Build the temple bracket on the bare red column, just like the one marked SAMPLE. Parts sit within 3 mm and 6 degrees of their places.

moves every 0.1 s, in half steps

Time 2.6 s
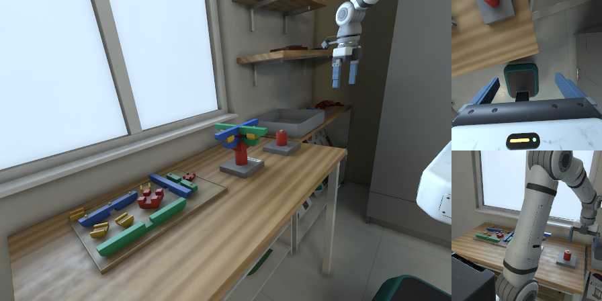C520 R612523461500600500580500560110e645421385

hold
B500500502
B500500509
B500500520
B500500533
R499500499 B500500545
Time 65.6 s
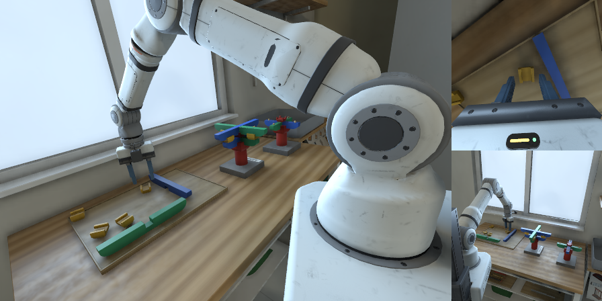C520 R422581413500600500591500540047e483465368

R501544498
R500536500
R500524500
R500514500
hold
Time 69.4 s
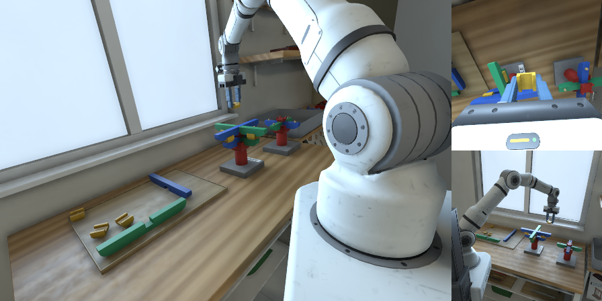C520 R509534476500600500575500566033e533450389

R593492566500490500500
R593500566501490498500
R591514566501492498500
R589524562501492498500
R578544557500494500500
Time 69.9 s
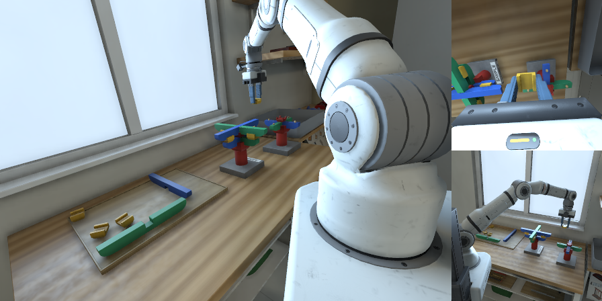C520 R534535493500600500570500572033e543463402

R563558547502494501500
R541564531
R521556516
R508542506501500498500
R502528501
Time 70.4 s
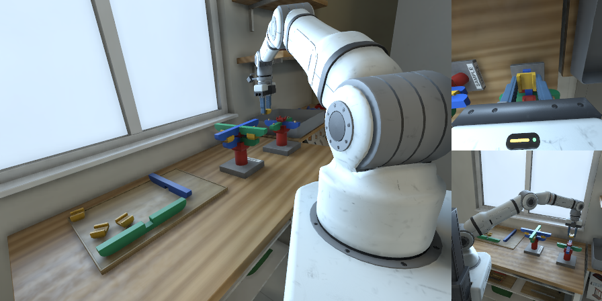C520 R544550501500600500568500574033e548475409

R500512500
hold
hold
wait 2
R501500498
R503502497
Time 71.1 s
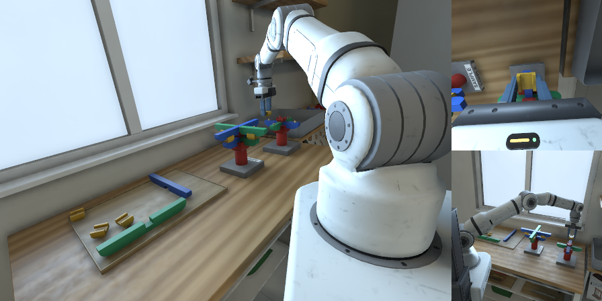C520 R544552501500600500568500574033e548475409

R507504494
R507504494
R507504494
R505506493
R505508493
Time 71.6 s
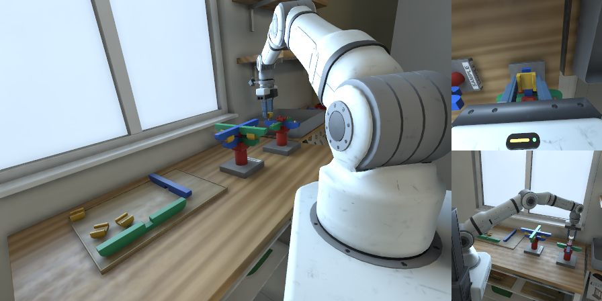C520 R546553499500600500568500574033e549473408

R503508497
R503510499
R500510500
R500510500
R500508500
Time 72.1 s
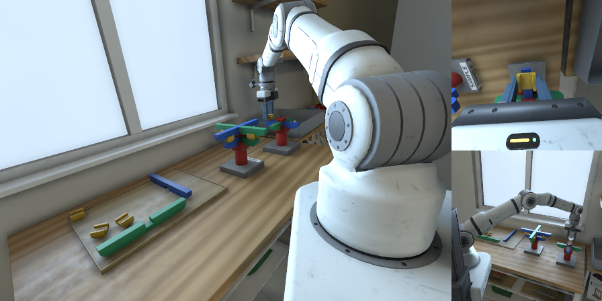C520 R546555499500600500568500574033e549474408

R500506500
R500504500
hold
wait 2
R498500499500500500510
hold
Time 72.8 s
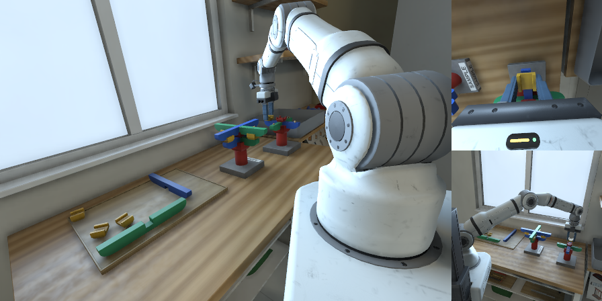C520 R546556499500600500568500574033e549474408

hold
hold
R502492501
R500480500
R496458494500500500504
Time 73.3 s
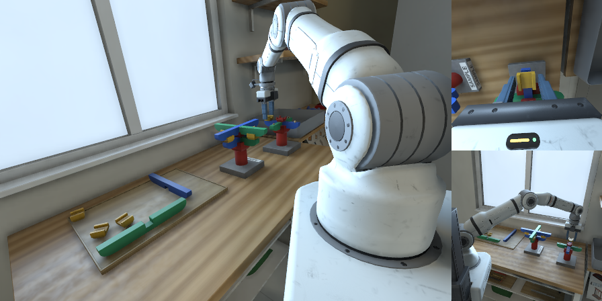C520 R546555499500600500568500574043e549473408

R488436486500498500500
R470430469500496500500
R447440447500494500500
R431458429500490500500
R425472422500486500500
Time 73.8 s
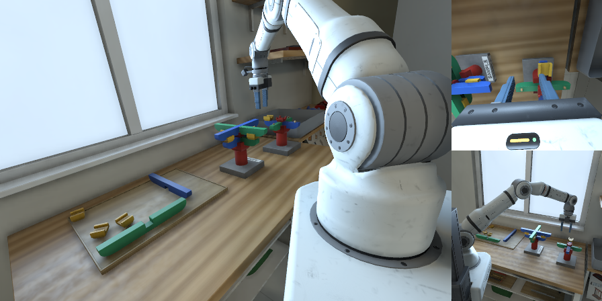C520 R536540488500600501564499577047e544457398

R423484421498484499500
R421492420497482501500
R419498419499482502500
R422502418500484500500
R422504418498484499500
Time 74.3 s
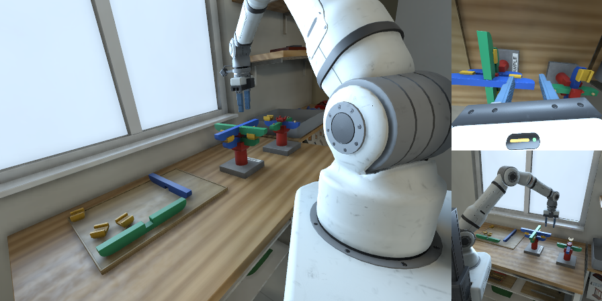C520 R515538467500600501551499586047e536443383

R421506420498482499500
R420510422499482502500
R421512420499482502500
R421512420500482500500
R421514420500484500500
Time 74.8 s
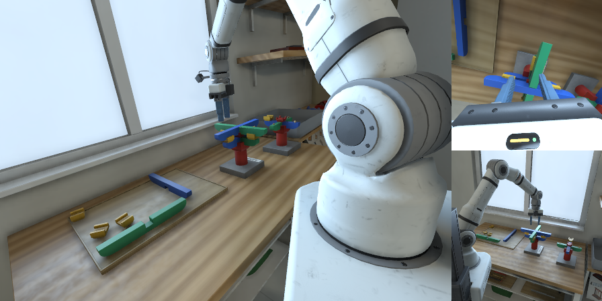C520 R494540445500600501536499593047e528436371

R421516420497484501500
R423516421497482501500
R422518423500482500500
R421520420500482500500
R421520420499482502500
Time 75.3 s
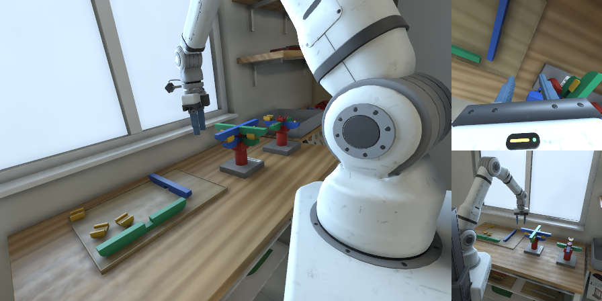C520 R473545424501600501521499598047e519434362

R423522421499484502500
R423522421499484502500
R423524421498482499500
R422526423498482499500
R422528423499482502500
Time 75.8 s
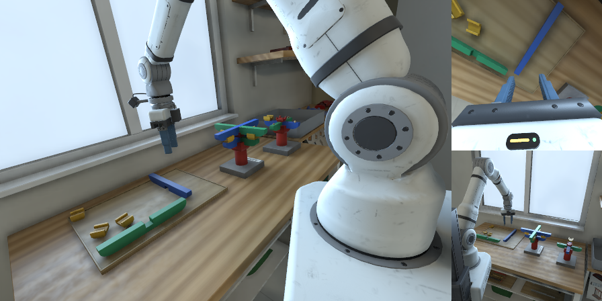C520 R452552403501600500505500600047e508436355

R424528424499482502500
R425528422499484502500
R422530423499484502500
R425532422500482500500
R426534424500482500500
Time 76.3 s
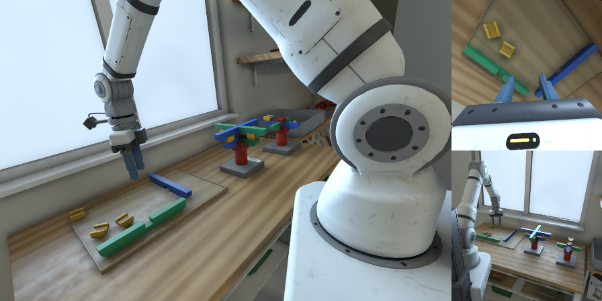C520 R434559384500600500491500600047e495441348

R426538424499484502500
R429540428499486502500
R433542432500488500500
R444544443500492500500
R457542458
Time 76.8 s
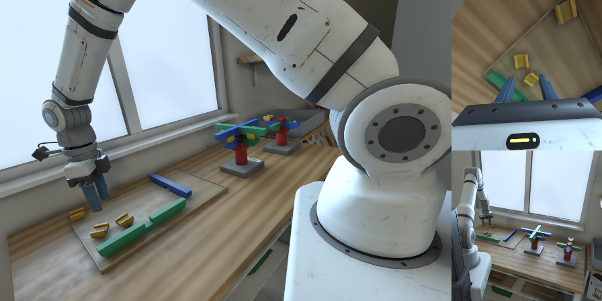C520 R414571363501600501477499597047e481451341

R474536474
R488526488499500502500
R497516497
R500506500
hold
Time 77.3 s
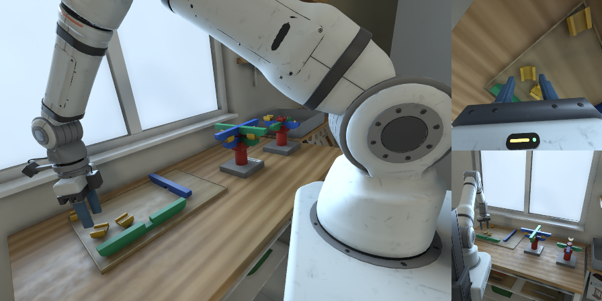C520 R410577360500600500477500597047e477455340

hold
R502508501
R501518503
R500532504
R500540504
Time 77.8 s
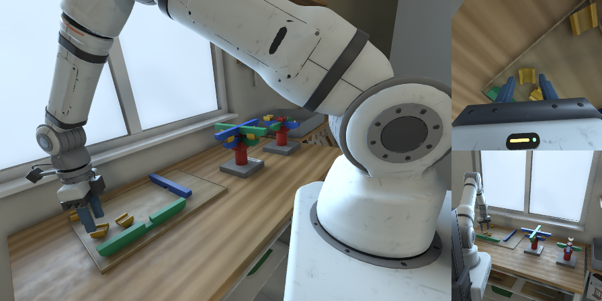C520 R410582360500600500477500597047e475458341

R501538503
R502532501
R500522500
R500514500
hold
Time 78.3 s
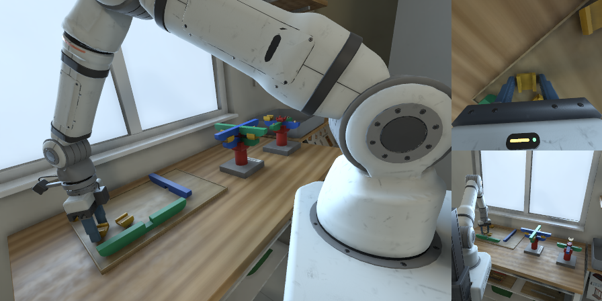C520 R410589360500600500477500597047e472462342

hold
R500498500500502500460
R500500500500502500460
R500500500500500500460
R502500501500500500465
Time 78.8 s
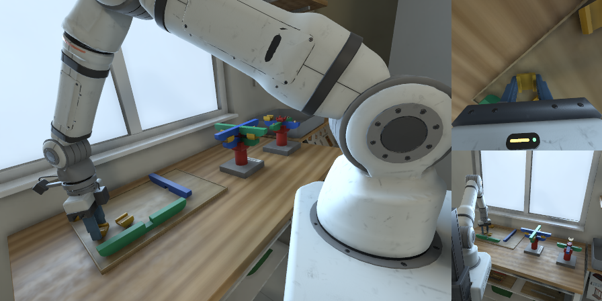C520 R410589360500600500478500597034e472462342

hold
hold
hold
R500486500
R502472501
R515448506
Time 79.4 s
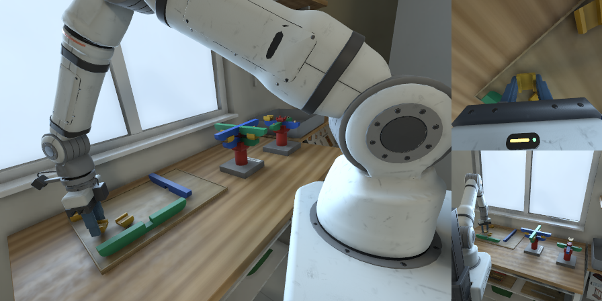C520 R411586361500600500478500598033e473460342

R531432513500502500500
R552426525500506500500
R570430535498508499500
R580440541498512499500
R585446545501514498500
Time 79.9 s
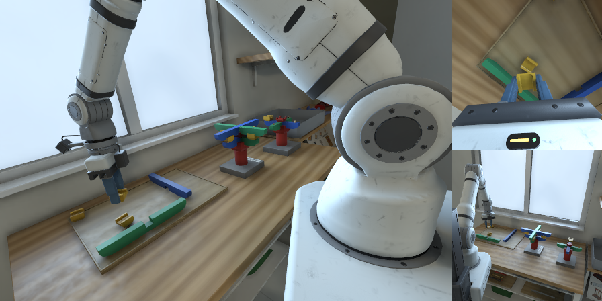C520 R427567369499600500485500599033e488445343

R587454546501516498500
R589458547501516498500
R592462550500516500500
R592464550500516500500
R592466550501516498500
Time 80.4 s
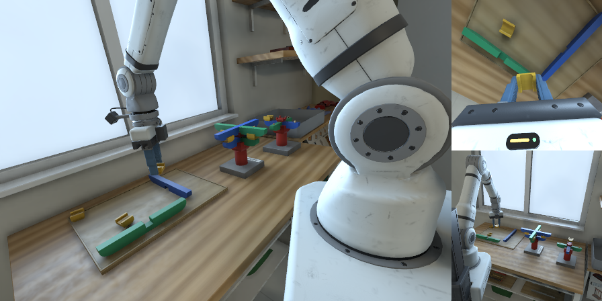C520 R449557381499600500498500600033e506433346

R593468553501516498500
R592470555501516498500
R591472557501516498500
R590476559501516498500
R589476560501516498500
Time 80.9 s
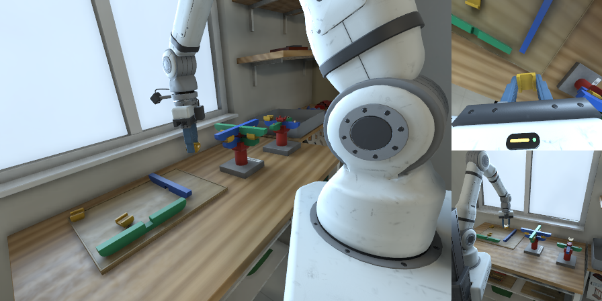C520 R475549397499600500515500599033e522427348

R589476560501516498500
R589478562501518498500
R588480564501518498500
R587482566500516500500
R587482566500516500500
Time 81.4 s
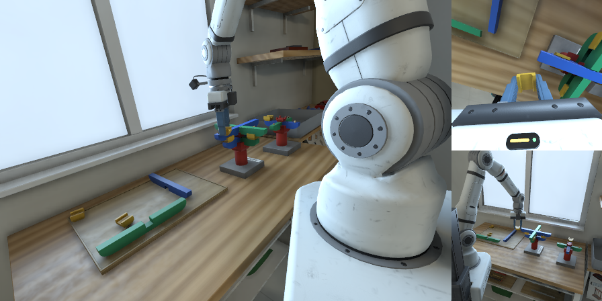C520 R499543414499600500530500595033e533425350

R588484569501516498500
R585486570501516498500
R585488571501516498500
R585488571501516498500
R584490573501516498500
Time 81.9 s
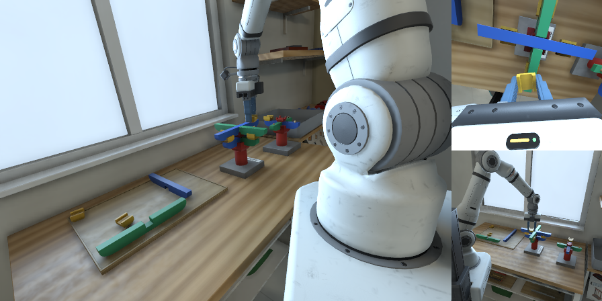C520 R522540432500600500544500590033e541427358

R582492572501516498500
R581494574501516498500
R580496576501516498500
R580500576502516501500
R580502578502516501500
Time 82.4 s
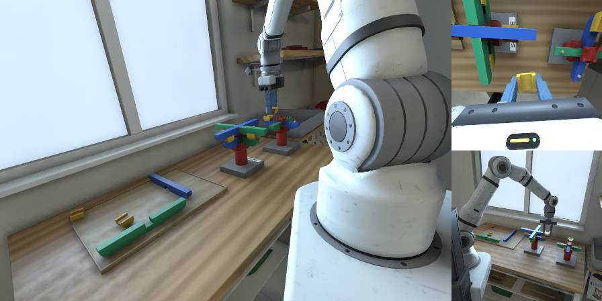C520 R543539453499600500557500582033e548432370

R579504575501516498500
R576510576501516498500
R573516577501514498500
R569524571500510500500
R562532564502508501500
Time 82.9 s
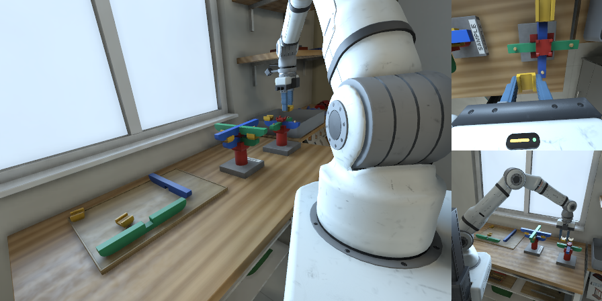C520 R563543472500600499567501575033e556444386

R545540548
R529542530503502499500
R513534514501502498500
R504522506
hold
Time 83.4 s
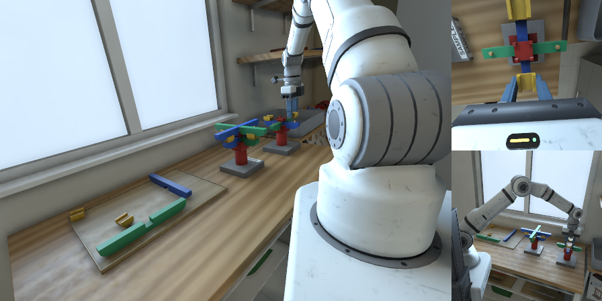C520 R568552478500600500568500573033e560453394

hold
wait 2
R501502498
R503502497
R504502495
R506502496
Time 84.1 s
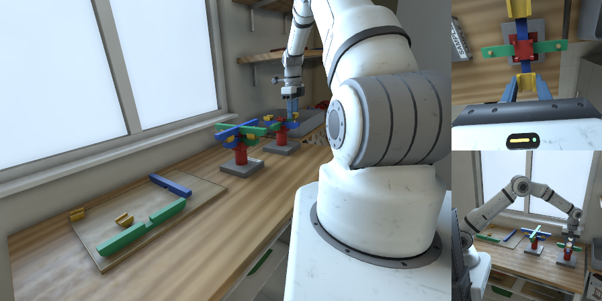C520 R569552478500600500568500573033e560453394

R507504494
R507506494
R507506494
R506508496
R503510499
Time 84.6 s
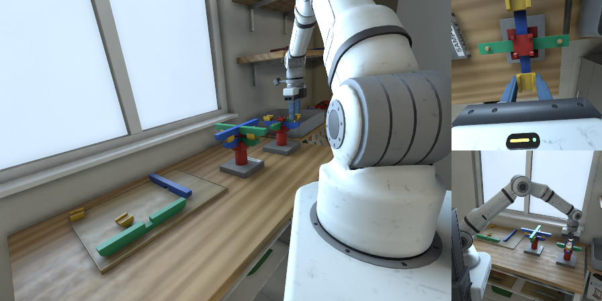C520 R570554476500600500568500573033e561452394

R500510500
R500510500
R500508500
R500508500
hold
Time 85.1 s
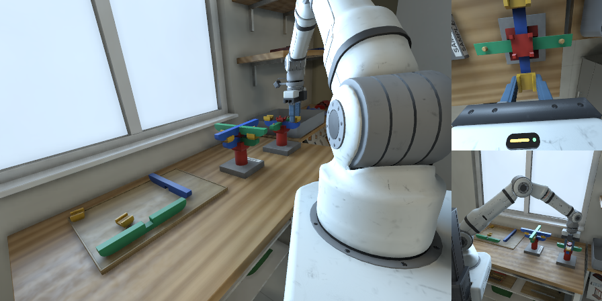C520 R570556476500600500568500573033e561453394

R500504500
hold
hold
hold
R500500500500498500510
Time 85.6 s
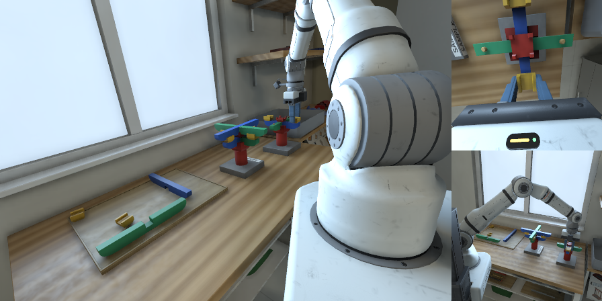C520 R570557476500600500568500573033e561454395

hold
R500500500500500500500
hold
hold
hold
R500492500
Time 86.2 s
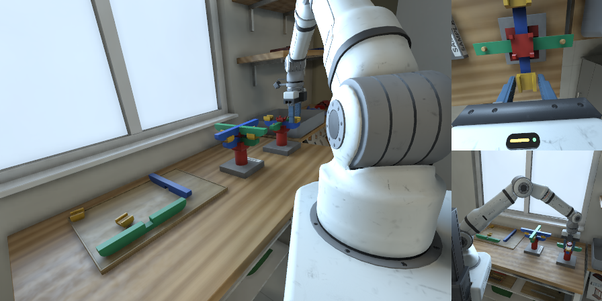C520 R570557476500600500568500574043e561454395

R501480498
R496458494500500500504
R487434486500502500500
R468428469500506500500
R448440445500510500500
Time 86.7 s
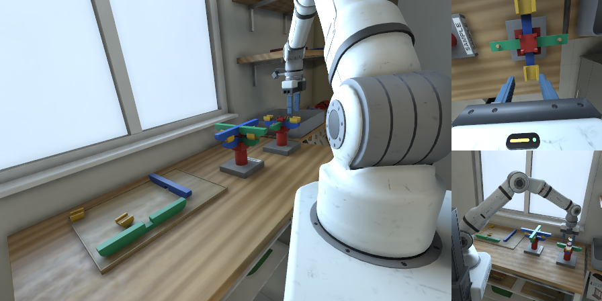C520 R567544473500600501569499572047e559447388

R431458429500516500500
R423474421500522500500
R419486419499524502500
R419494419497524501500
R417498420497526501500
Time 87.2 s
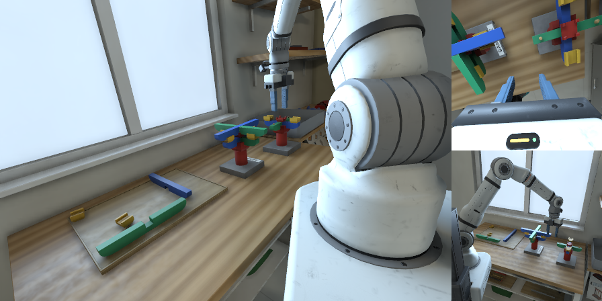C520 R547538453500600501582499558047e550433371

R416504422499526502500
R416506422499526502500
R415508424500526500500
R414512428500526500500
R412514427499526502500
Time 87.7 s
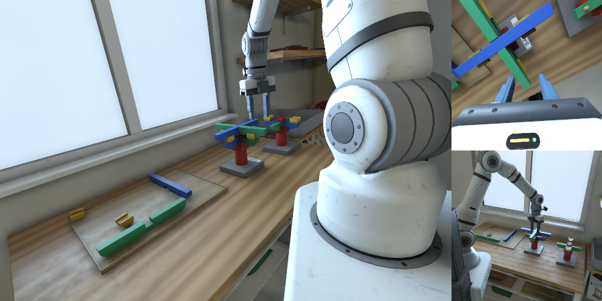C520 R527539434501600501592499538047e542426358

R413516430497526501500
R412516431499524502500
R409518432499524502500
R409520432499526502500
R408520436499526502500
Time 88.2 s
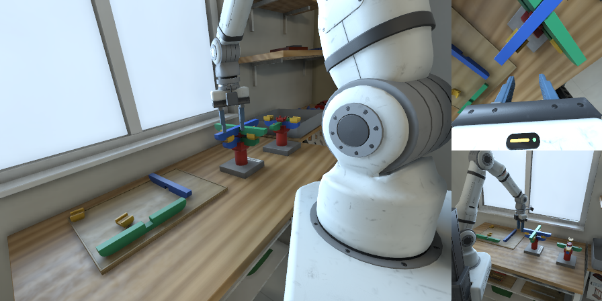C520 R501544413501600501599499513047e534425350

R407522438499526502500
R407524438499526502500
R406526440499526502500
R403526443499526502500
R402528445499524502500
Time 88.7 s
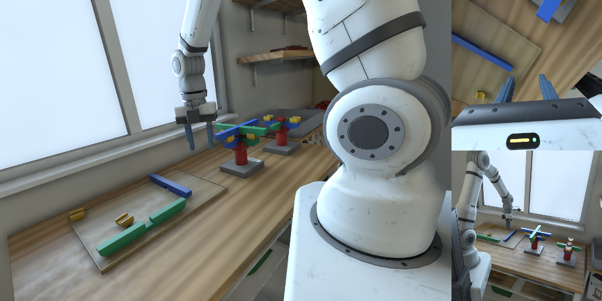C520 R476551397501600501599499489047e523427348

R404530445499524502500
R403530447499526502500
R402532449499526502500
R401534451499526502500
R401536453499526502500
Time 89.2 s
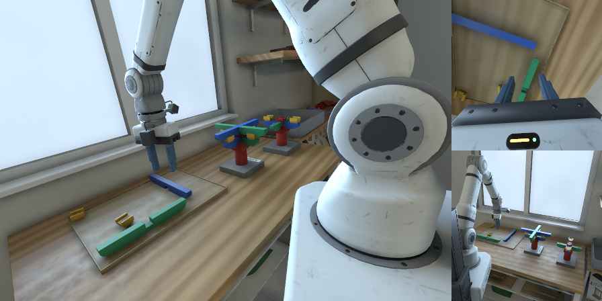C520 R451559382501600501594499465047e506434347

R401540453499524502500
R406544455499522502500
R411546459499518502500
R425544467499512502500
R443544475
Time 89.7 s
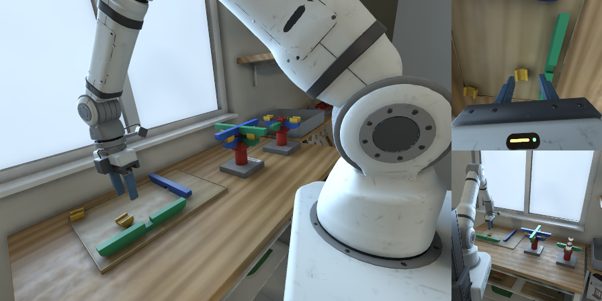C520 R427571371501600500586500449047e488445345

R465538485499502502500
R483528495
R494516499
hold
R500502500
